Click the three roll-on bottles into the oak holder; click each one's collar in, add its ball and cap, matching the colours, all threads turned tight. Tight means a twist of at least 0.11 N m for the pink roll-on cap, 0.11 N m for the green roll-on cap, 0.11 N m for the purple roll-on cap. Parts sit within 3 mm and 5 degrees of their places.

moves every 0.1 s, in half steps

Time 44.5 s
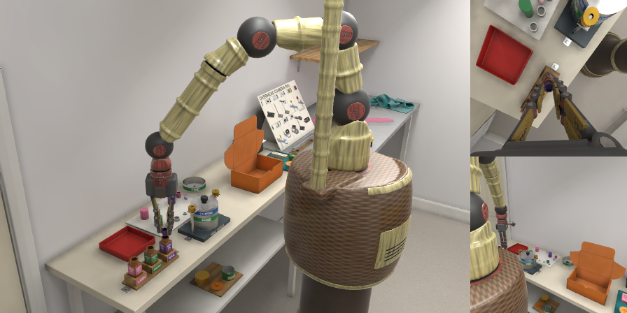C523 R451698561501600501600499501019e522552570

hold
hold
R502500496
R502502496
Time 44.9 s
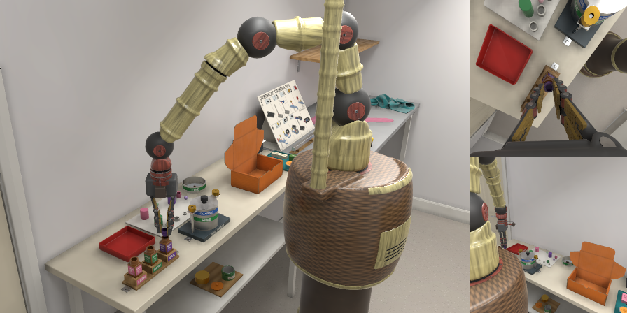C523 R451699561501600501600499501019e522552570

R504506498
R504508500
R504510500
R502508500
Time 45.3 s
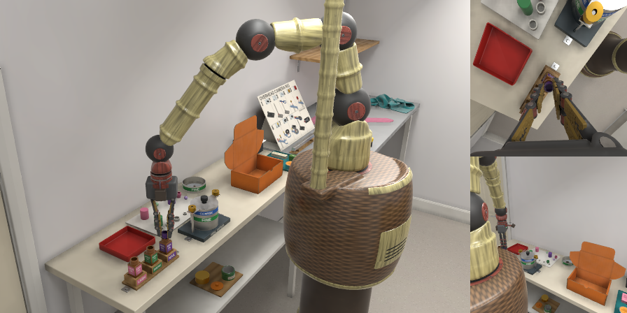C523 R451701560501600501600499501019e521554570

R502508500
R504508500
R504508500
R504512500
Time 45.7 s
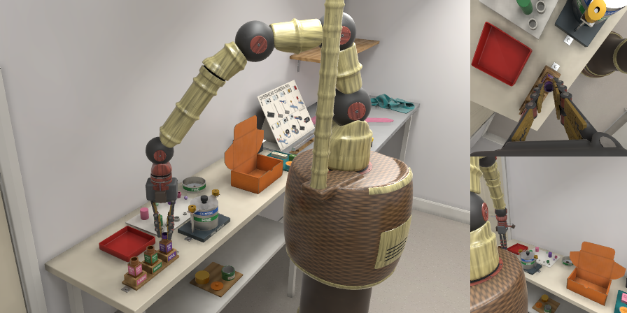C523 R451702561500600501600500501019e520555569

R506516500
R506520500
R504522500
hold
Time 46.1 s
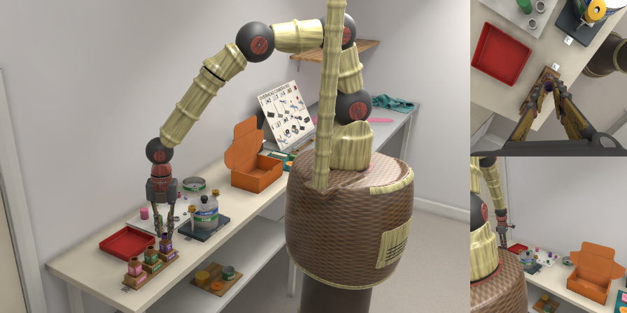C523 R451703561501600501600499501019e519556569

hold
R506510500
R506500500498500500515
R506498500
